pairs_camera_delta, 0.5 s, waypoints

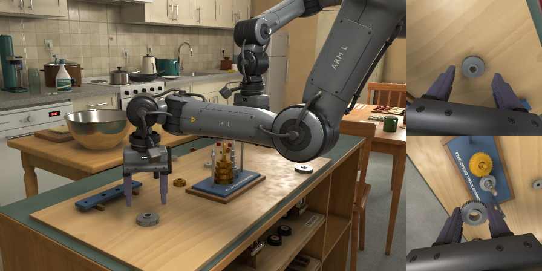R 133 3 1063, -1 97 25, -64 -20 74, 45. L -131 146 856, -1 97 25, -99 3 -17, 68. Base. Camera 425, 1 -97 -25

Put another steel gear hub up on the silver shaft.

R: position x=-27 y=-21 z=+27 rotation rx=+0.0 ry=-0.4 rz=-0.1 grip=-12 | L: position x=+0 y=+0 z=+0 | base forward=+0 left=+0 turn_left=+0.0
